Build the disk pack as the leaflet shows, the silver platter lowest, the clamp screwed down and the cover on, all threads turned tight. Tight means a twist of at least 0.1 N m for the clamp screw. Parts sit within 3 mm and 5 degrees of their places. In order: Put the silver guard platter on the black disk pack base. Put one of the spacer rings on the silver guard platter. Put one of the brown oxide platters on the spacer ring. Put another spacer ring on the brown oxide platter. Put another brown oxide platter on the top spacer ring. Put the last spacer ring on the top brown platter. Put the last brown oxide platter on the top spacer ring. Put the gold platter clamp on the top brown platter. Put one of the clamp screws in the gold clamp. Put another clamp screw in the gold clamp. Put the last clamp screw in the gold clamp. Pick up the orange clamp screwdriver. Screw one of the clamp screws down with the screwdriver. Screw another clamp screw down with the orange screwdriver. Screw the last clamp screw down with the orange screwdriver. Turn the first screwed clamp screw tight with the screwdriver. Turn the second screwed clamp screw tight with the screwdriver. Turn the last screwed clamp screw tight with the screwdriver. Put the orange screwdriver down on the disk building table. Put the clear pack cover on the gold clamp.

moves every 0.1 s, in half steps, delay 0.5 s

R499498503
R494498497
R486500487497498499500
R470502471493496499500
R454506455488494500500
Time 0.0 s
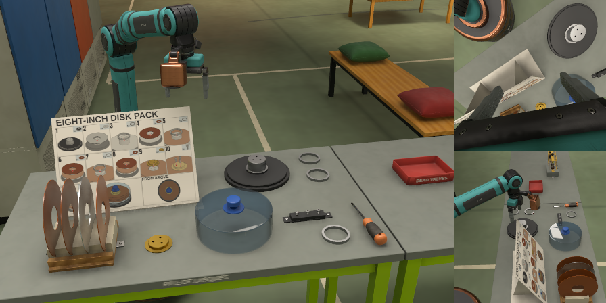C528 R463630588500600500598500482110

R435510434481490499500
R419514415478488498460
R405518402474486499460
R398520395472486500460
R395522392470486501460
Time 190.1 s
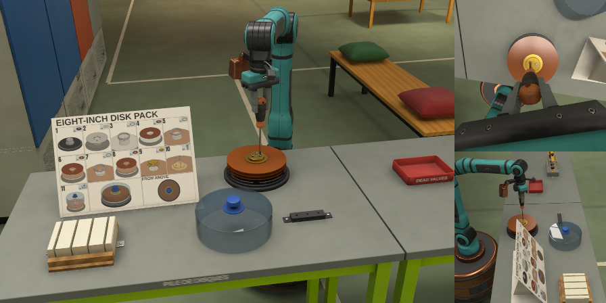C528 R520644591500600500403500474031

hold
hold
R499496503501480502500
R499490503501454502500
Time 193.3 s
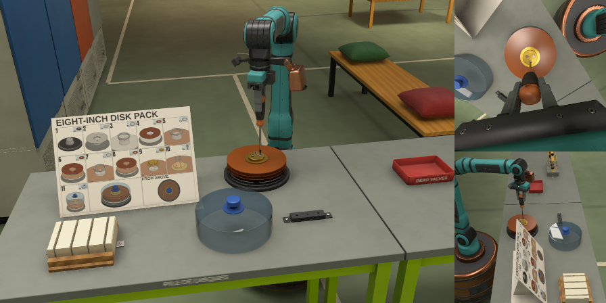C528 R519642590501600500516500599031

R502504503500636500500
R502504503500644500500
R502504503500644500500
R501504502500646500500
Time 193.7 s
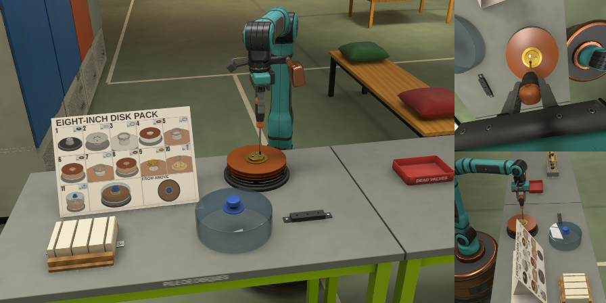C528 R519644590501600499497501600031

R501504502500646500500
R501504502500646500500
R502504503500646500500
R502504503498646501500
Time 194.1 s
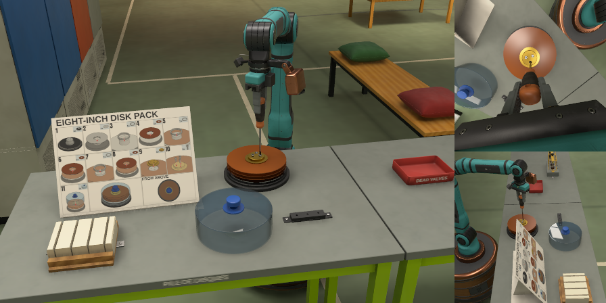C528 R519644590500600499565501576031

R502504503498646501500
R501504502500646500500
R501504502500646500500
R500504500500646500500
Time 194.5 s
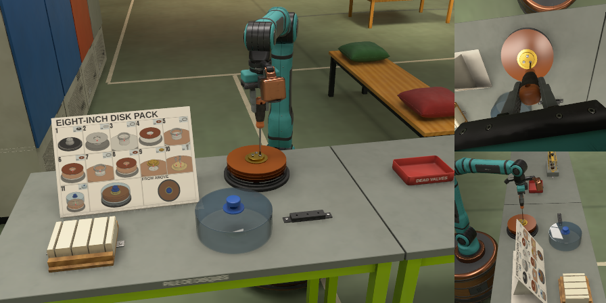C528 R519644590500600499600500505031

R501504502500646500500
R501504502500646500500
R500504500501646502500
R500504500501644502500
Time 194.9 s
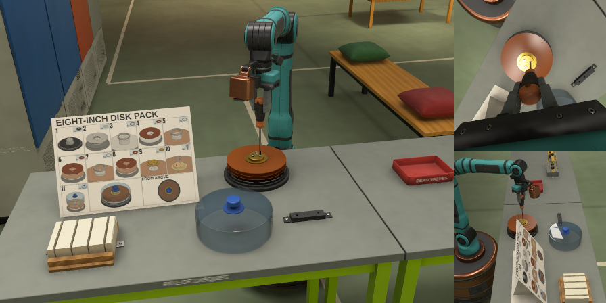C528 R519644591499600499573500431031

R500504500501644502500
R501504502501646502500
R501504502500646500500
R501504502500644500500
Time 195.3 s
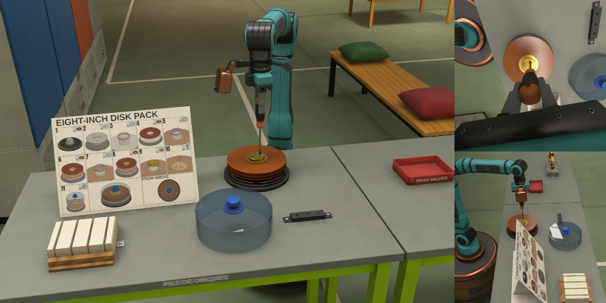C528 R519644591500600500500500400031

R498504501500628500500
R498504501500608500500
R498504501500570500500
hold
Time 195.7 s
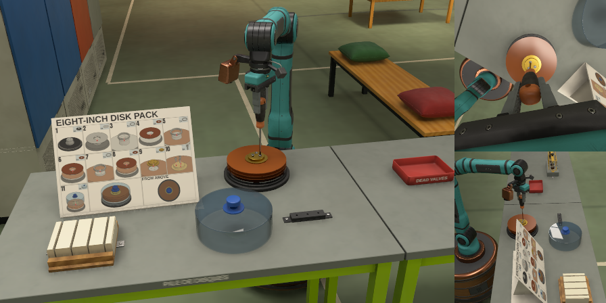C528 R520644590500600501428500431031

R501504502501514502500
hold
hold
hold
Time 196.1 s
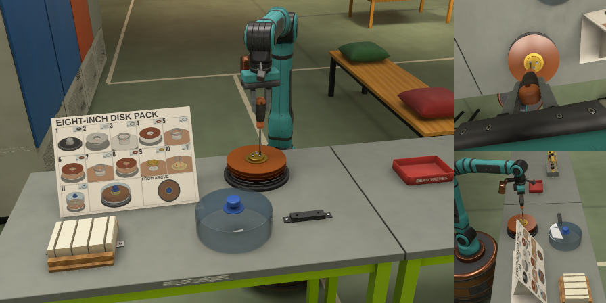C528 R519644590500600501400500493031

R499496503500480500500
R499490503500454500500
R499488503500416500500
R500486504499386503500
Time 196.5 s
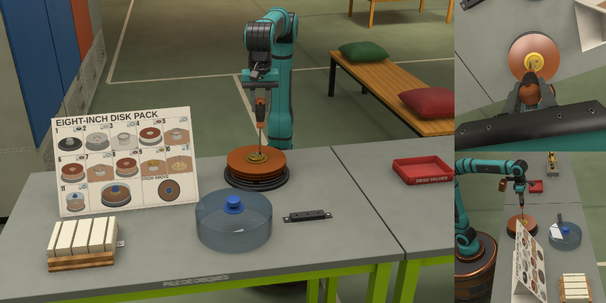C528 R520644590500600501400500503031

R502490503498366501500
R502494503500358500500
R501496502500356500500
R501498502501354502500
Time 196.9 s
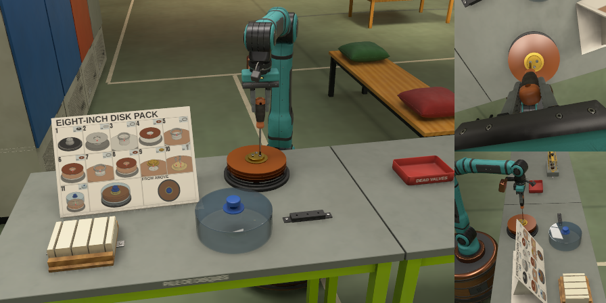C528 R519644590500600501401501488031

R501498502498354501500
R502498503498354501500
R499498503500354500500
R499496503500354500500
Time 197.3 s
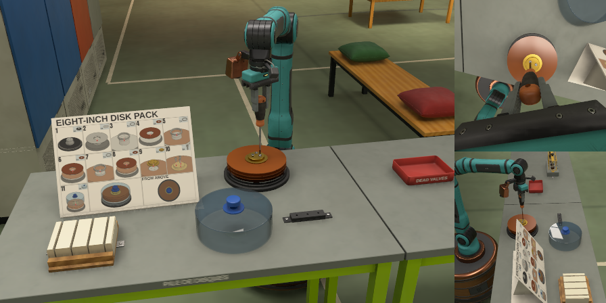C528 R519642590500600501434500425031

R499496503500354500500
R499496503500354500500
R500498504500354500500
R501498502500354500500
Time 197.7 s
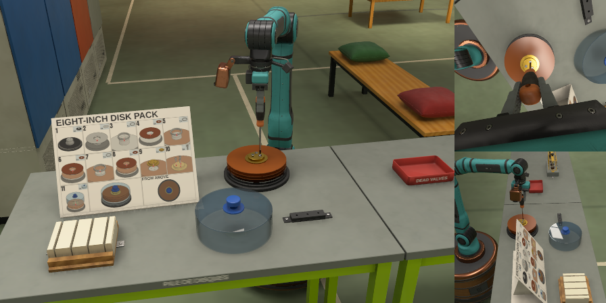C528 R520643591499600500521500402031

R501498502499354498500
R501498502499354498500
R499498503499354498500
R499498503500354500500
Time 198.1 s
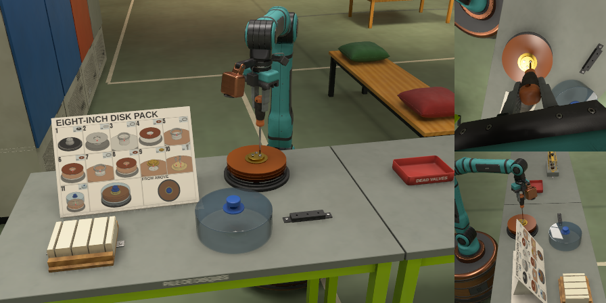C528 R519642591499600500580501440031

R499498503502354499500
R501496502503354501500
R501496502502354499500
R500498500500358500500
